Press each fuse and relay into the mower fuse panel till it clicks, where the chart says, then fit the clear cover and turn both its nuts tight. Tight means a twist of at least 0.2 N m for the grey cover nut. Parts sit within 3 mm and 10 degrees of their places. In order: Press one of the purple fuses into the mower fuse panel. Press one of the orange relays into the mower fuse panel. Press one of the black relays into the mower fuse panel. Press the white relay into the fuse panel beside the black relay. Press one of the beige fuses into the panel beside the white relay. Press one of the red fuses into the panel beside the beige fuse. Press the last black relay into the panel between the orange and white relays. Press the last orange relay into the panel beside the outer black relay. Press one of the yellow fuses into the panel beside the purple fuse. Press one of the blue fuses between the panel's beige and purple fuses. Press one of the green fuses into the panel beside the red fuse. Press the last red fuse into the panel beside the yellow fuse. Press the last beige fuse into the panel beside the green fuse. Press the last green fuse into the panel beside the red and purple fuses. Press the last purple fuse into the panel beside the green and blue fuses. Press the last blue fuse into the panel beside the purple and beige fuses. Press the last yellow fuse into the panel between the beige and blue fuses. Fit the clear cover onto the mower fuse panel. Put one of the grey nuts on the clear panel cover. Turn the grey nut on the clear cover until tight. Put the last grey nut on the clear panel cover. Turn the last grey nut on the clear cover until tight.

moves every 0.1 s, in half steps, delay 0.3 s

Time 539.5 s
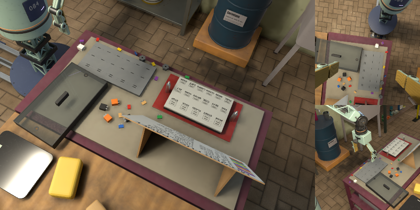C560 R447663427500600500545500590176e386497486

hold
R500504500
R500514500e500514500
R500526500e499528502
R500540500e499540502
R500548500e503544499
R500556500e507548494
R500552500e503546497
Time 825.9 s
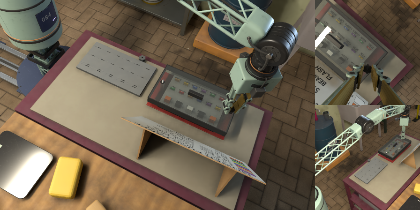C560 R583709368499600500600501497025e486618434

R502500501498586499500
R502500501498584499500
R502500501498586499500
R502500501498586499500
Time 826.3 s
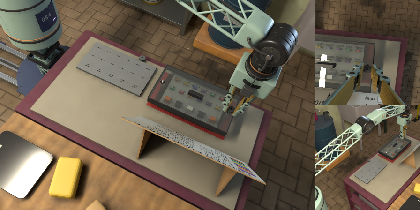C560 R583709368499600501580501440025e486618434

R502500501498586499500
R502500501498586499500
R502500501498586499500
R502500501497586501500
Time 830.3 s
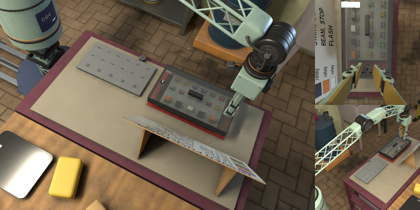C560 R583709369500600500541500591038e486615434

R501500498500414500500
R500498500498414499500
R500502500500414500500
R500500500500416500500
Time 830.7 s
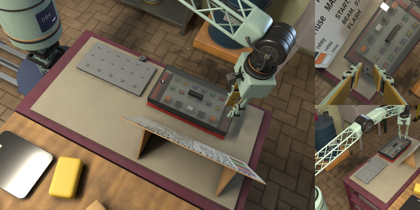C560 R583709368500600500481500598038e486615434

R500502500500414500500
R499498502500414500500
R502498501500414500500
R501502498500414500500
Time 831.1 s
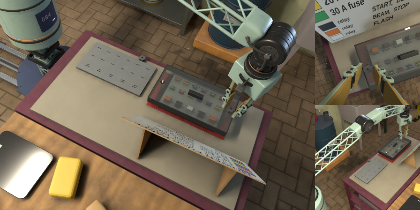C560 R583709368500600500428500569038e485615434

R500500500500414500500
R500500500500428500500
R500502500500460500500
hold
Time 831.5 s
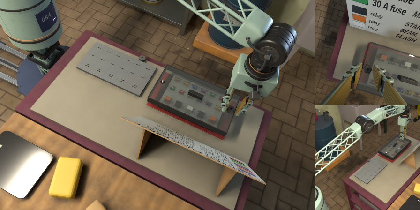C560 R584709368500600500402500521038e486616434

R500498500500500500500
R500498500
R500500500500500500462
hold
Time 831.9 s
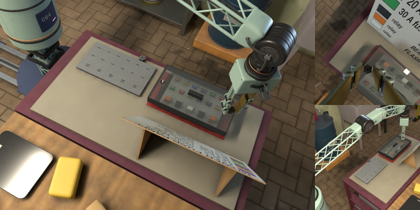C560 R583709368500600500401500488038e486616434

hold
hold
R502500501
hold
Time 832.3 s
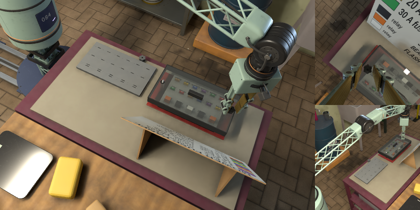C560 R584709368500600500401500488031e486616434

R502500501500512500500
R502500501500544500500
R502500501500574500500
R502500501500586500500
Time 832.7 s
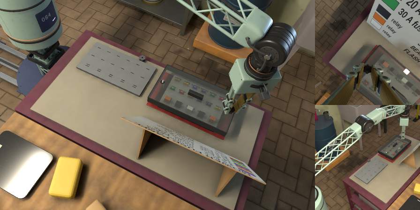C560 R583709368500600500401500488025e486616434

R502500501500588500500
R502500501500588500500
R502500501500588500500
R502500501500588500500
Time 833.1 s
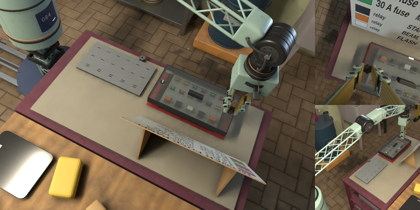C560 R583709368500600500407500537025e486616434

R502500501498586499500
R502500501498586499500
R502500501500586500500
R502500501500568500500
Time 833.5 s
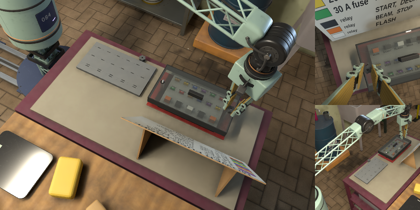C560 R583709368500600500447500584025e486615434

R502500501500544500500
R502500501500530500500
R502500501500528500500
R502500501498530499500
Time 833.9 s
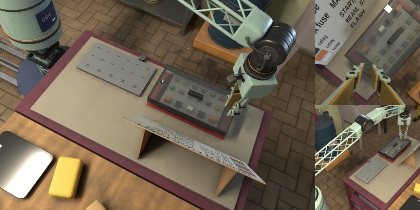C560 R583709368500600500496500600025e485615434

R502500501498530499500
R503500499500528500500
R503500499500532500500
R503500499500552500500
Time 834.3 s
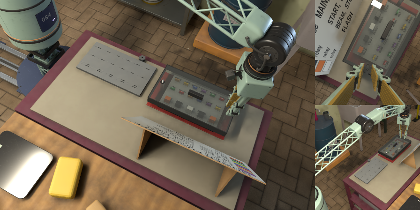C560 R583709369500600500517500599025e485615434

R502500501500572500500
R502500501500572500500
R502500501500554500500
R503500499500538500500
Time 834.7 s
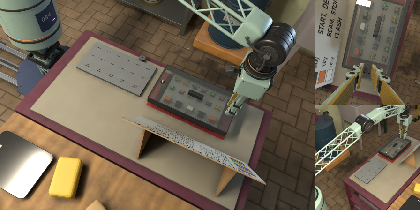C560 R583709369500600500546500589025e485615434

R503500499500530500500
R503500499500528500500
R503500499499528502500
R503500499499528502500
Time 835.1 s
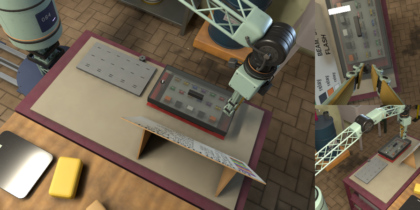C560 R583709369500600500573500568025e486615434

R503500499500528500500
R503500499499540502500
R503500499499562502500
R503500499499580502500
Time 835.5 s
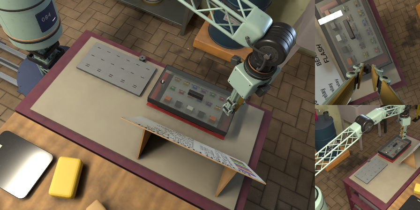C560 R583709369500600500587500549025e485615434

R503500499499586502500
R503500499500586500500
R501500498500586500500
R501500498502586501500
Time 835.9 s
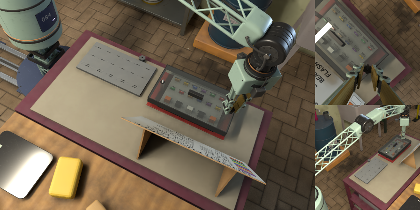C560 R583709369500600500600500506025e486615434

R501500498502588501500
R502500501502572501500
R500500500500482500500
hold
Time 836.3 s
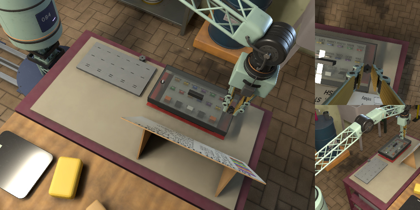C560 R583709369500600500585500447025e486615434

hold
hold
hold
R500500500500506500500
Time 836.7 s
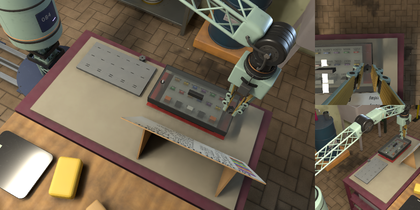C560 R583709369500600500585500447025e486614434

R500500500500514500500
hold
hold
hold
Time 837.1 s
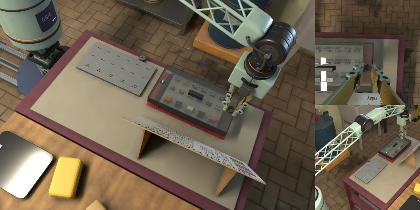C560 R583709369500600500583500444025e486614434

R500500500500516500500
R500500500500528500500
R500500500500524500500
hold
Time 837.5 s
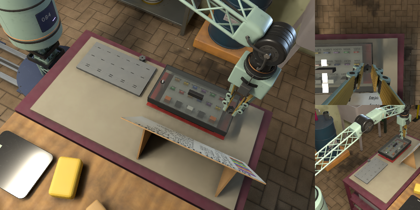C560 R583709369500600500580500440025e486614434

hold
R500500500500516500500
R500500500500526500500
R500500500500522500500
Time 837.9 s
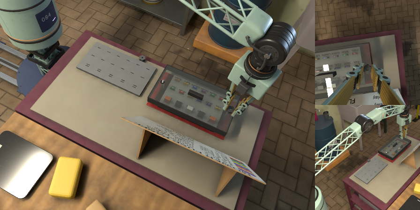C560 R583709369500600500574500433025e486615434

R500500500500512500500
hold
hold
R500500500500504500514
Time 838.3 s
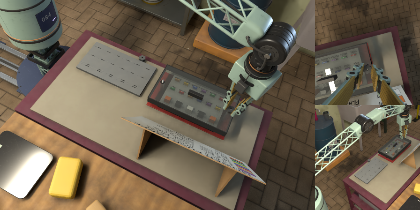C560 R583709369500600500566500425025e486615434

hold
hold
hold
hold
hold
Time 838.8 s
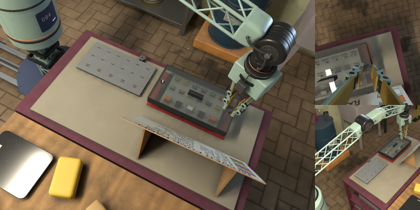C560 R583709369500600499565500424031e486615434

hold
R500490500
R499478502500498500500
R491460505500494500500
R483454515500488500500
